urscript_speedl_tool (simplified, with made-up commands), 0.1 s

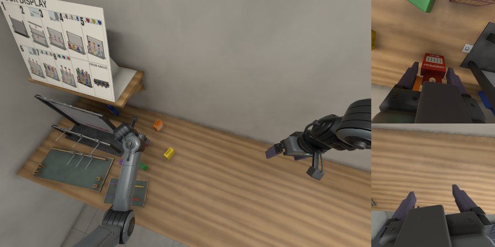R 363 520 143, 0 100 0, 100 0 -7, 94. L -257 768 299, 6 98 20, -96 0 27, 72. Head 4 62. Camera 826, 0 88 47, 100 0 0

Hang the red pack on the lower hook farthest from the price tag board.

right: speedl(in_tool([0.000, 0.000, 0.000, 0.00, 0.00, 0.00]), a=5)
right: rq_move(0)
left: speedl(in_tool([0.000, -0.004, -0.001, 0.00, 0.00, 0.00]), a=5)
left: rq_move(68)
set_head([0.00, 0.00])
